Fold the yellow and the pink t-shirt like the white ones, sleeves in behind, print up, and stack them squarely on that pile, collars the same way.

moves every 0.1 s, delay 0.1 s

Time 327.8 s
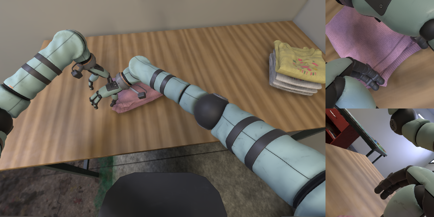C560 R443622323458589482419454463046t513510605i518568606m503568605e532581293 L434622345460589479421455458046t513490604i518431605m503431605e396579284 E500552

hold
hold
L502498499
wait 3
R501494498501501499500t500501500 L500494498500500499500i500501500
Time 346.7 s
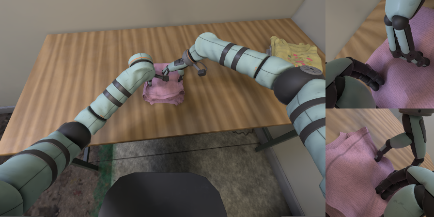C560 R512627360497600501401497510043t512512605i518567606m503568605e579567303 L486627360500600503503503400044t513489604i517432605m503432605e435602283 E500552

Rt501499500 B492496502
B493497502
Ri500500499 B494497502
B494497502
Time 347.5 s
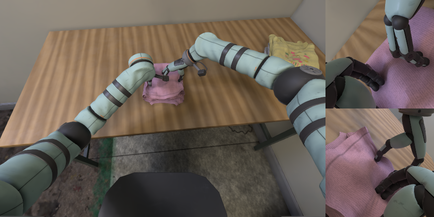C560 R512627360497600501401497510044t512511605i518568605m503568605e579568303 L486627360500600503503503400044t513490604i517433605m503433605e435602284 E500552

hold
Rt501500500i500500501m501500501 B499499500
B498499501
B497498501
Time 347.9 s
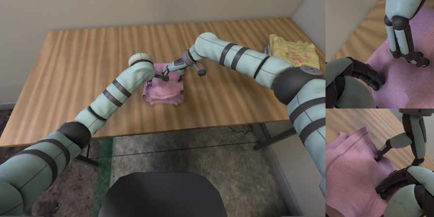C560 R512627360497600501401497510044t512511605i518568605m503568605e579567303 L486627360500600503503503400044t513489604i518433605m504433605e436602283 E500552

Li499500500 B496498501
Lm499500500 B495498501
Ri500499500 B494497502
Rm500500499 B494496502
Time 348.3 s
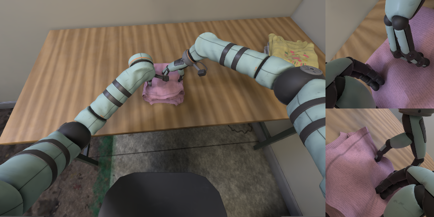C560 R512627360497600501401497510044t513511605i518568606m504568606e579567303 L486627360500600503503503400044t513489604i518432605m504432605e435602284 E500552

B493496502
Ri500500499 B492496502
Lm500500501 B492496502
Rm499500500 B492496503
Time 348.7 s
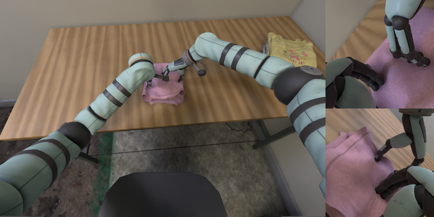C560 R512627360497600501401497510044t513511605i518567606m504568605e579567302 L486627360500600503503503400044t512489604i517432605m503432605e435602283 E500552

B491495503
B491495503
Li501501501 B491495503
B490495503
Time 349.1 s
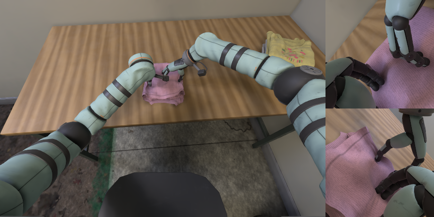C560 R512627360497600501401497510044t513511605i518567605m503568605e579568303 L486627360500600503503503400045t512489604i517432605m503432606e435602284 E500552

Rm501500501 B490495502
Li500502500m501501500 B491496502
Lm501501499 B492496503
Li500501499 B492495503
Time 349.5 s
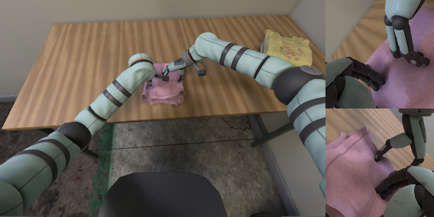C560 R512627360497600501401497510044t513511605i518567605m504568605e579568303 L486627360500600504503504400044t512489604i518432606m504432606e435602284 E500552

Lt501502500 B492495502
Lt501502501 B492496502
Ri500500501 B493497502
Lm499500500 B494497502
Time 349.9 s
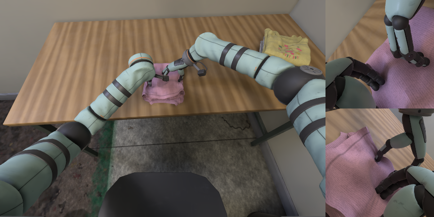C560 R511627360497600501401497510044t513511605i518568605m504568605e579568303 L486627360500600503503503400044t513489605i518433605m504433605e435602284 E500552

Rt501500499m499500499 B495497502
L500501499t501503500i499501500 B495498502
B496498501
Rt501500500i500500499 B497498500
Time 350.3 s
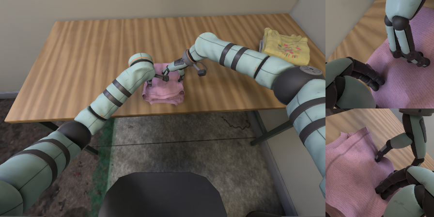C560 R512627360497600501401497510044t513511604i518567606m503568605e579568303 L486627360500600503503503400043t513488605i518433605m503432605e435602284 E500552

hold
Rm501500501
Rt500500501 Lt501503499
B499499501
